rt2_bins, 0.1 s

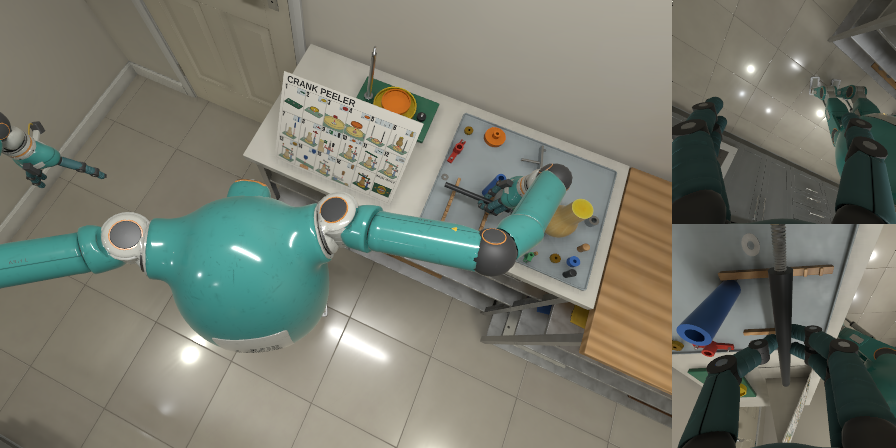R 121 -681 120, 17 27 -95, -86 52 0, 8, tips 0 -13 145, 12 11 146, -12 13 147. L 232 430 278, 0 0 -100, 0 -100 0, 126, tips 0 75 145, 12 -74 147, -12 -74 147. Base. Camera -226 -200 1131, 30 -3 -95, -10 -100 0

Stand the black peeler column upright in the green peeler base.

0 128 128 128 128 128 128 255 128 128 128 128 128 128 128 128 128 128 128 128 128 128 128 0 128 128 128 128 128 128 128 128 128 126 124 128
